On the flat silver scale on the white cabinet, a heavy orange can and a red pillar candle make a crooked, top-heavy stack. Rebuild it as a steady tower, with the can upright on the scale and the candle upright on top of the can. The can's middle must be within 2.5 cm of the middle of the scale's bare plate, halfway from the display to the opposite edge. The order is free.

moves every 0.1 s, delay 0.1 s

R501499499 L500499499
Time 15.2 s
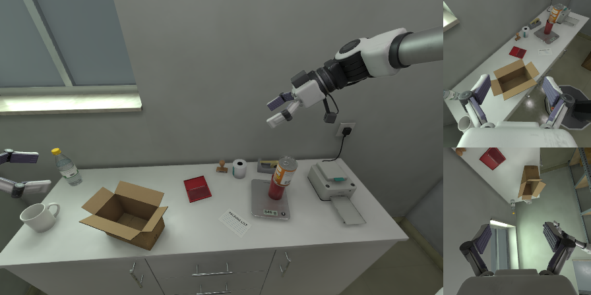C537 R529563368426567511481495402096e593502290 L397577329553557563571512430096e375510224

R503504500501499498500
R507512503502497495500
R511519505504493492500 L501499498
R514523507506491488500
R515525507507489486500
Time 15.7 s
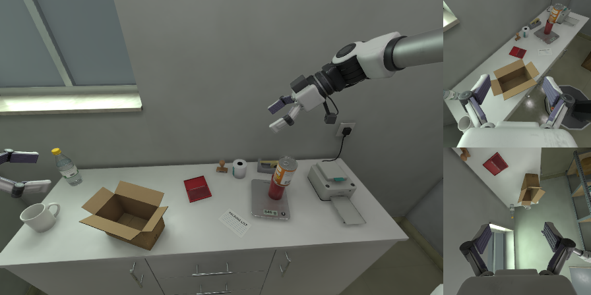C537 R532568370431571509487499401096e593503293 L397577329553557563570512430096e375510224

R515525506507489485500
R515524506507489484500
R515524507507489484500
R514524507508489484500
R514525507508489485500
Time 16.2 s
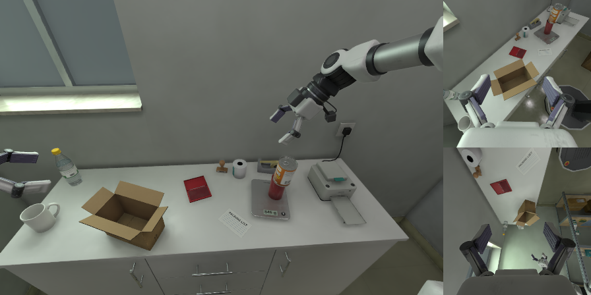C537 R540581374451587507509513401096e587505299 L397577328553558563570512430096e375510224

R515524507507489485500
R515524507507489485500
R515524507507489484500
R514524507508489484500
R514524507508489484500
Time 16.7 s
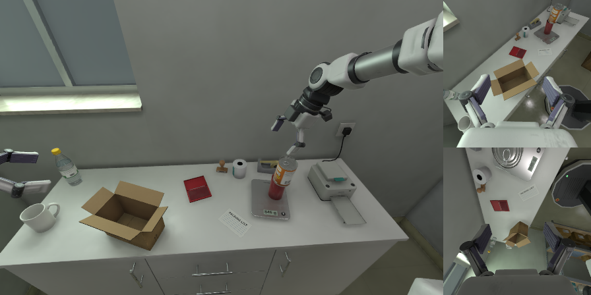C537 R546592378470595510530519406096e583506303 L397577328553558563570512430096e375510224

R514524508508489485500
R515525508507489485500
R515524508507489485500
R514524508507489484500
R513524509508489484500
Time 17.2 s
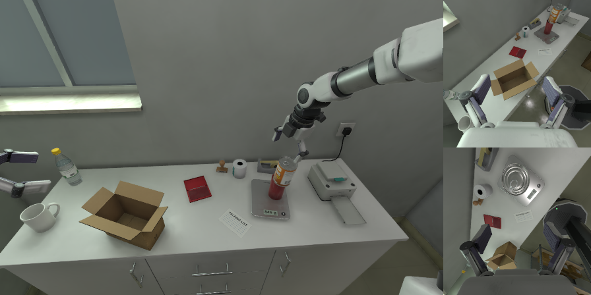C537 R553605382491598518552520417096e578508308 L397577328553558563570512430096e375510224

R513524508508489484500
R512524508508489485500
R512524509508489485500
R511525509507489485500
R510523509506491487500
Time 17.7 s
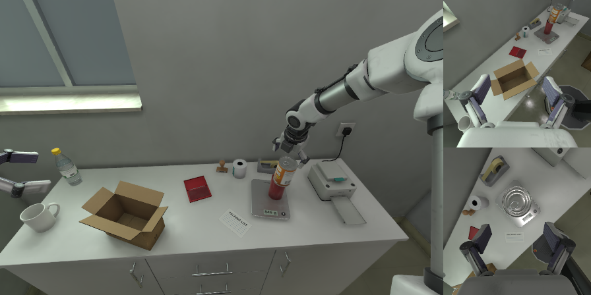C537 R559617387511595531571514431096e573512314 L397577328553558563570512430096e375510224

R508521508505493490500
R505515505504496494500
R503507502
hold
hold
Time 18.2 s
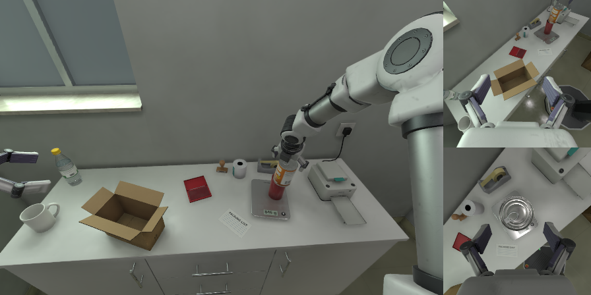C537 R561624390520591538578509438096e569517319 L397577328553558563570512430096e375510223

R501499498500500500500
R501502500
R503511504
R506522509
R508532513
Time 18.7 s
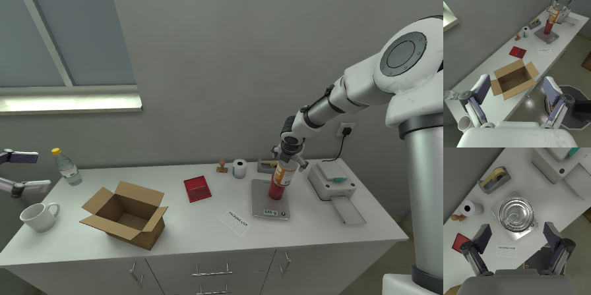C537 R562627391520591537578509438096e569518320 L397577328553557563570512430096e375510224

R509536515
R508530512
R505521508
R503509503
hold
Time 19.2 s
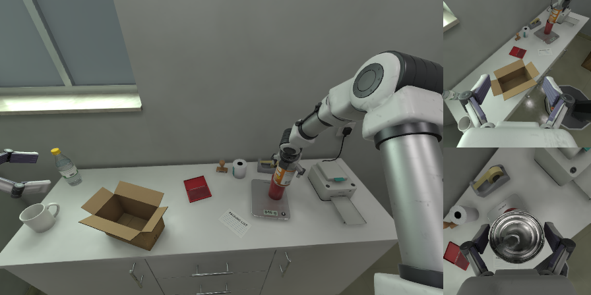C538 R565641397520591537578509438096e568530329 L398577328553558563570512430096e375510223

hold
R500499498500500500460
R500500499500500500460
R500500499500500500460
R501500499500500500476
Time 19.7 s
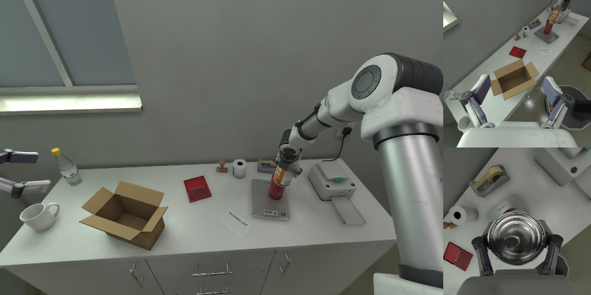C537 R565641397520591537578509438074e568530329 L397577328553557563570512430096e375510224

hold
hold
hold
hold
R500499499501500500500
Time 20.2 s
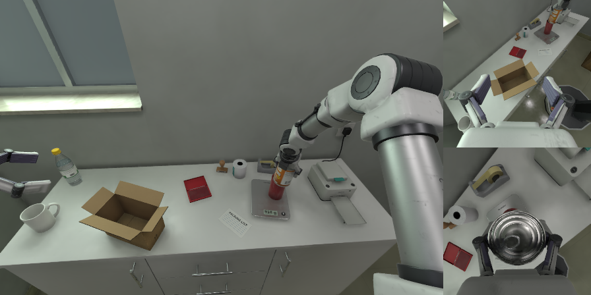C537 R565641397520591537578508438074e568530329 L397577328553558563570512430096e375510224

hold
hold
R501498499
R501492499
R501484499
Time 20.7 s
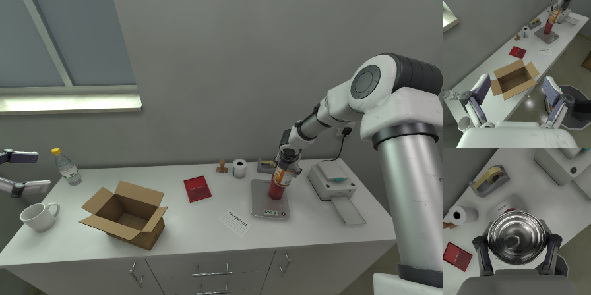C537 R565641397520591537578509438074e568530329 L397577328553558563570512430096e375510224

R500479498
R500478497
R500484497
hold
L500500499
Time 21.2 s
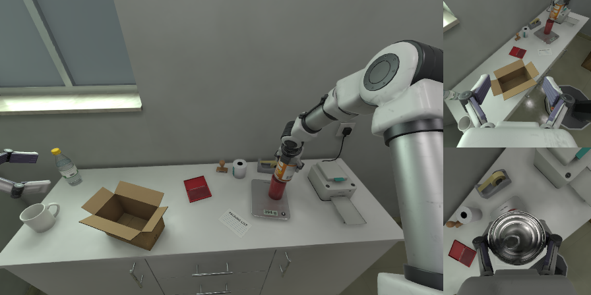C537 R565633397520591538578509438074e570525326 L398577328553557563570512430096e375510223

hold
hold
R500498498
hold
R500497497
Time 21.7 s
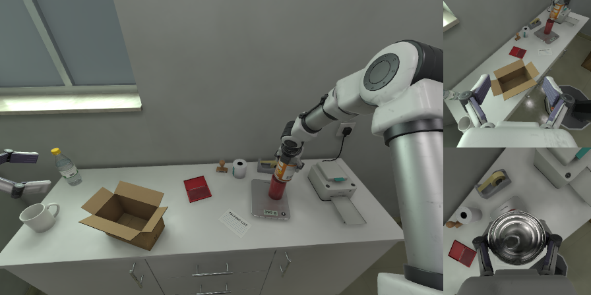C538 R565633397520591538578509438074e569525326 L398577328553558563570512430096e375510223

hold
R501498497
R501498497
hold
hold
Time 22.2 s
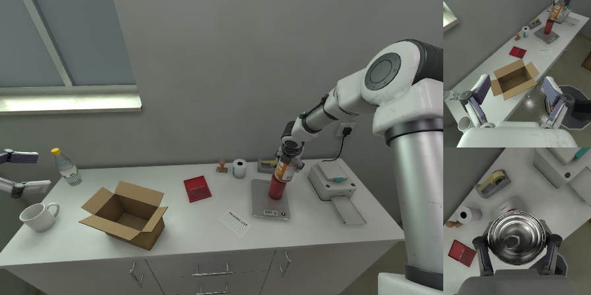C538 R565633397520591538578509438074e570525325 L397577328553558563570512430096e375510223

R507498489500499499500
R516498480499498499500
R528498467498496499500
R536499458498495499500
R539505453498494499500
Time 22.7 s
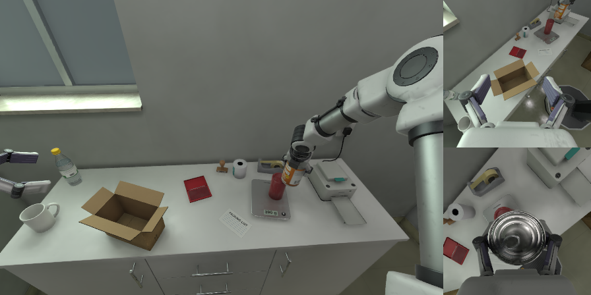C538 R572633389519591537580507441074e579523322 L398578328553557563570512430096e375510223

R536514456497493498500
R527532466497493498500
R518549478497493498500
R509559488497494498500
R503560493497493498500
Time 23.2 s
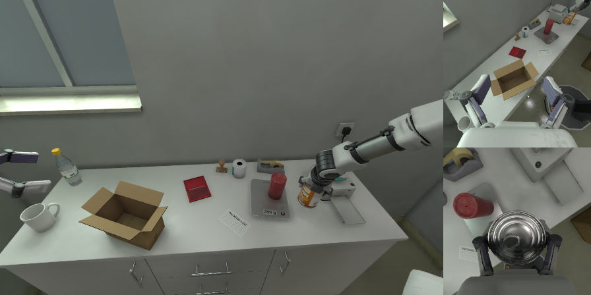C537 R585647374517592536587503450074e605532316 L397577329553558563570512430096e374510224

R500556495497494498500
R500549496498495499500
R500536496499497499500
R500524497
R499511498
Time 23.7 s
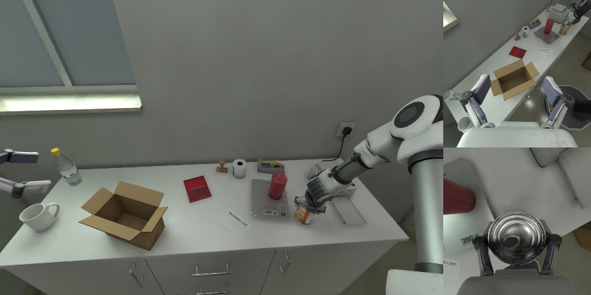C538 R586673372517593534590499457074e596549330 L397577328553558563570512430096e374510223

R499504499
R499500499
hold
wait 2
R500499498
R500501498
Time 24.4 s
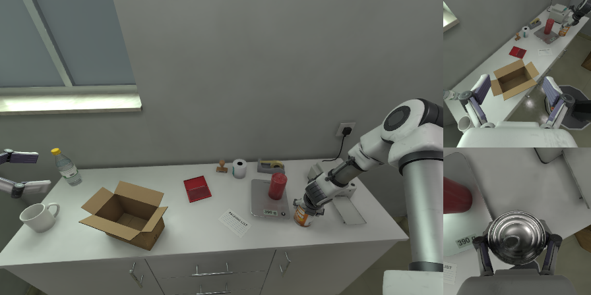C537 R586675372517593534590499457074e595551331 L397577328553558563570512430096e374510224

R500503498
R500498499
hold
hold
hold
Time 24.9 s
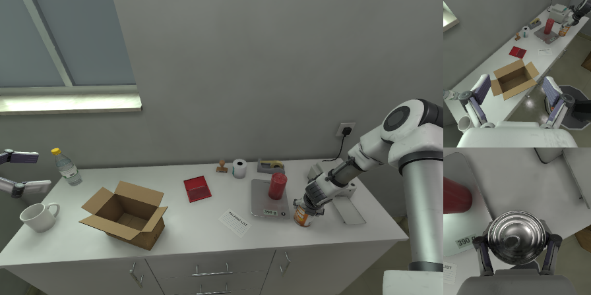C537 R586675372517593534590499457074e595551331 L397578328553558563570512430096e374510224

hold
hold
R500498498500500500522
hold
hold
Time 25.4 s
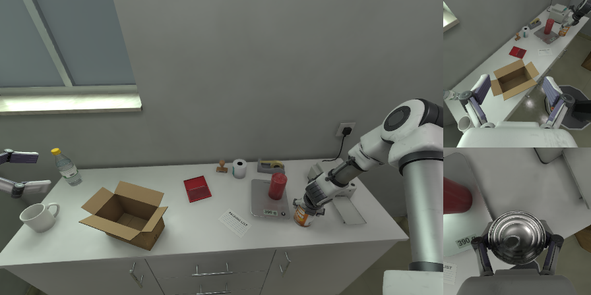C537 R586674372517593534590500457085e595551331 L397577328553558563570512430096e374510224

R500498499
hold
R500496499
R498488495
R496477491
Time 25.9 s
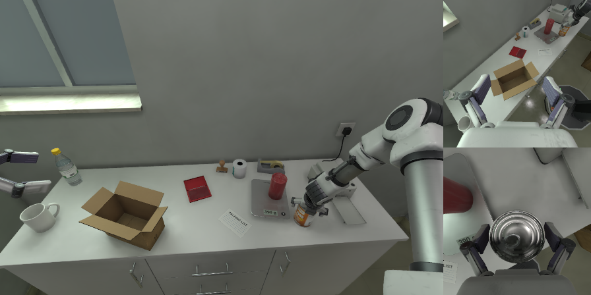C537 R586673372517593534590499457096e596549330 L397577328553558563570512430096e375510224

R492462486501500500500
R488451486502500499500
R478451498503500499500
R470459514503500498500
R465477533503501498500
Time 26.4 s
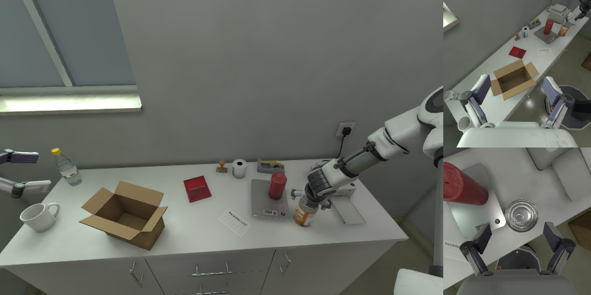C537 R579655369517591537590500457096e599538323 L397577329553558563570512430096e374510224

R463492545503501498500
R463503550503500499500
R466504547503500499500
R473503537503499500500
R481501526
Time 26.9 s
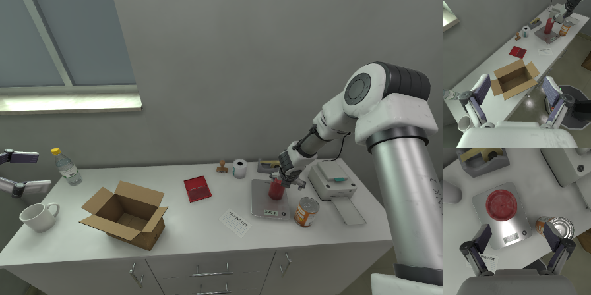C538 R562652391521589541590499456096e564535332 L398578328553558563571512430096e375510223

R490501514502499501500
hold
hold
hold
hold
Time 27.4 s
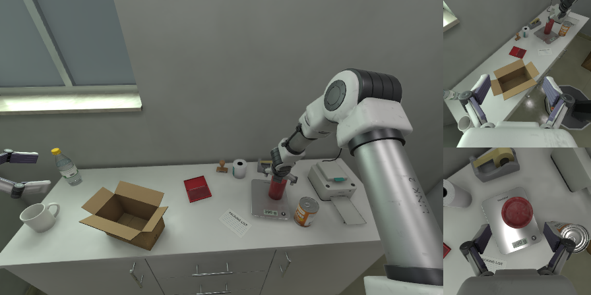C537 R559653395520588542590500457096e560536334 L397577328553558563570512430096e375510223

hold
hold
R502499499
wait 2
R502500499
hold
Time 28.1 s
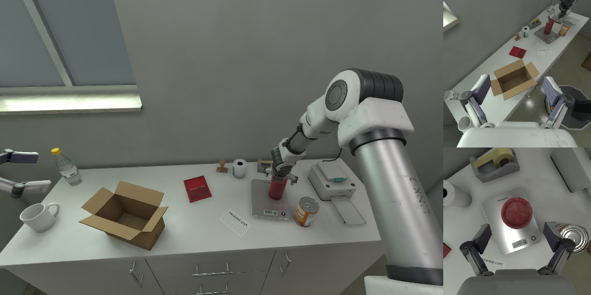C537 R559652395520588542590500457096e561536334 L397577328553558563570512430096e375510224

hold
R503509503
R505520508500501500500
R508531513
R508534515
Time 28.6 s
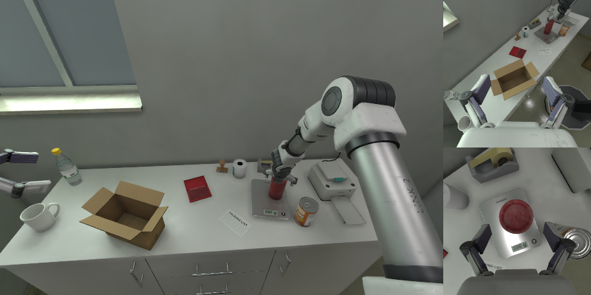C537 R560657398520589542590500456096e561540336 L398577328553557563570512430096e375510224

R508529513
R506520509501500500500
R503510503
hold
hold
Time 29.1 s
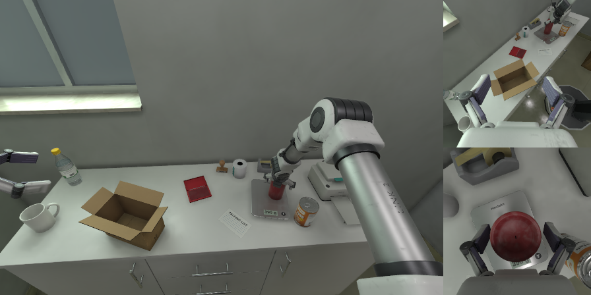C537 R563668403521588542590500456096e560552340 L398577328553558563570512430096e375510223

R500499499500500500460
R501499499500500500460
R501499499500500500460
R501499498501500500476
hold
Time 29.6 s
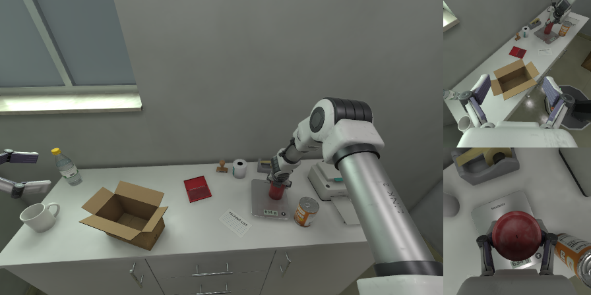C537 R563668403521588542590500456065e560552340 L398577328553557563570512430096e375510224

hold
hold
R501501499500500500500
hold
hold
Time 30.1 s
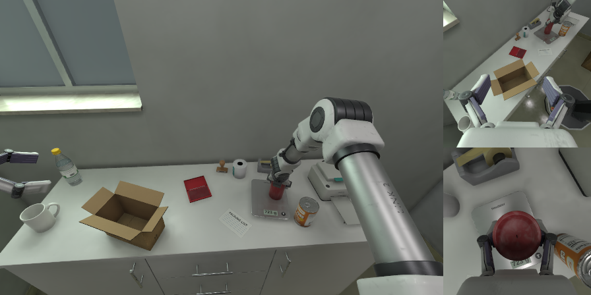C537 R563668403521588542590500456065e560552340 L398578328553557563570512430096e375510224

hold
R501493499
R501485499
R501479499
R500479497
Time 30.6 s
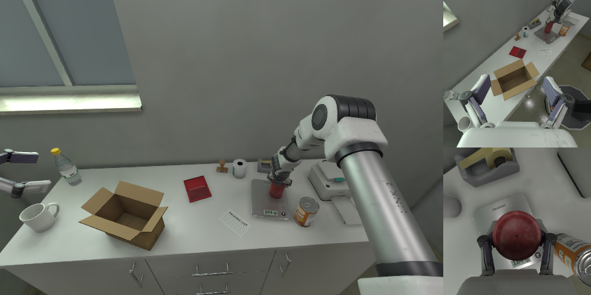C538 R563665403521588542590500456065e560550339 L397577328553558563570512430096e375510223

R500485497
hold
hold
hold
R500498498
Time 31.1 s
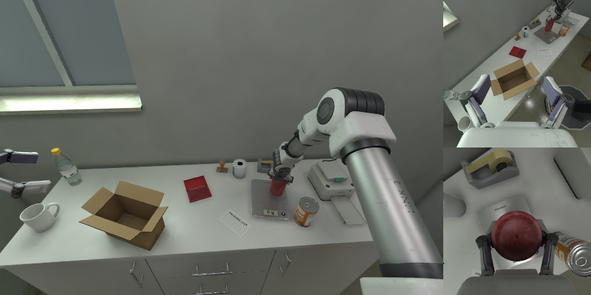C538 R563661403521588542590500456067e561546338 L397577328553558563570512430096e375510223

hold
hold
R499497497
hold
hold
